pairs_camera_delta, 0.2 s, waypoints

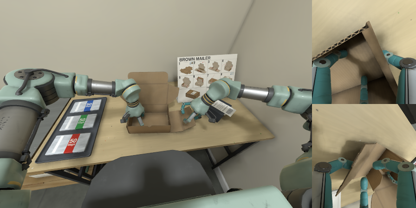R 168 79 596, -48 61 63, -88 -33 -35, 44, tips 0 -30 132, 26 15 132, -26 15 133. L -109 102 620, 2 70 72, -100 5 -2, 89, tips 0 53 146, 46 -26 147, -45 -26 147. Base. Camera 532, 0 -70 -72

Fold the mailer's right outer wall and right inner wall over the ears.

R: position x=-26 y=-20 z=-20 rotation rx=-0.1 ry=+3.3 rz=-3.2 grip=-1 thumb thumb_x=+0 thumb_y=+1 thumb_z=+0 index index_x=+0 index_y=+0 index_z=+0 middle middle_x=+0 middle_y=+0 middle_z=+0 | L: position x=+0 y=+9 z=+8 rotation rx=-0.2 ry=-0.6 rz=+1.0 grip=+2 thumb thumb_x=+0 thumb_y=+0 thumb_z=+0 index index_x=-3 index_y=-1 index_z=+1 middle middle_x=-2 middle_y=-6 middle_z=+1 | base forward=+0 left=+0 turn_left=+0.0
